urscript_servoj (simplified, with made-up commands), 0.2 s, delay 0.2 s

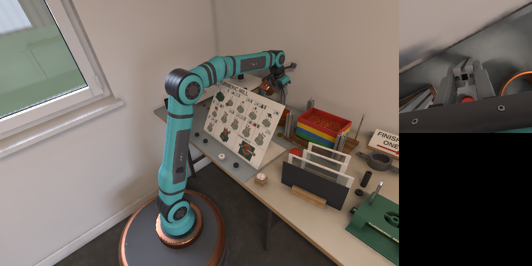R joints -7 15 87 -7 59 -161, 881 73 113, 33 -6 -94, -18 -98 0, 24. Base. Camera -32 -697 754, 33 73 -60, 85 -51 -15
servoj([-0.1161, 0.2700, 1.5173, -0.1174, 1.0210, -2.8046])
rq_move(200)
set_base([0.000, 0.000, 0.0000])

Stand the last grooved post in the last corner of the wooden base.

servoj([-0.1163, 0.2685, 1.5083, -0.1169, 1.0324, -2.8059])
rq_move(214)
set_base([0.000, 0.000, 0.0001])
